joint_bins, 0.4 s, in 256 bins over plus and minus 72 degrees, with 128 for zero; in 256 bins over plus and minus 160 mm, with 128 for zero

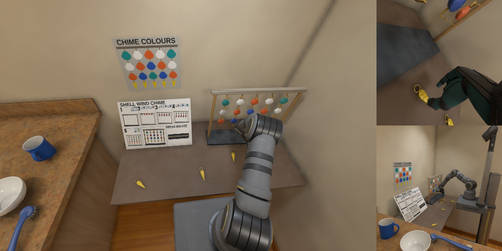R joints 28 60 6 83 116 -49 -70, 456 -289 57, -19 -1 -98, 1 -100 1, 20, tips 13 17 105, 13 62 105, 6 37 62. Torso joints 590. Base. Head -7 49. Camera 18 149 820, 66 -8 -75, -12 -99 0

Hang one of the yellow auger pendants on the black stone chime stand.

128 133 128 125 128 128 128 62 128 128 128 128 128 128 128 128 128 128 128 128 128 128 128
